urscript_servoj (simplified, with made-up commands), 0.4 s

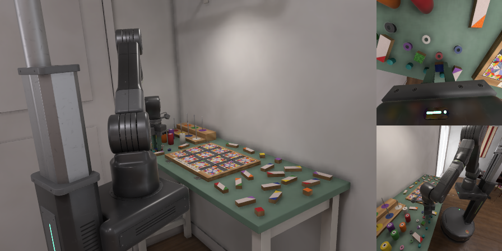R joints -48 57 76 0 47 42, 486 375 22, 0 0 -100, 10 -99 0, 21. Torso joints 475. Base. Camera -456 -707 478, 72 66 -24, 66 -75 -6
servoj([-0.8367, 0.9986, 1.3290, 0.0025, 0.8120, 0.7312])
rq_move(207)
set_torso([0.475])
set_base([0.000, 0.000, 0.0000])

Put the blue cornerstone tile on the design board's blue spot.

servoj([-0.8273, 0.9507, 1.3365, 0.0027, 0.8534, 0.7305])
rq_move(255)
set_base([0.000, 0.000, -0.0003])
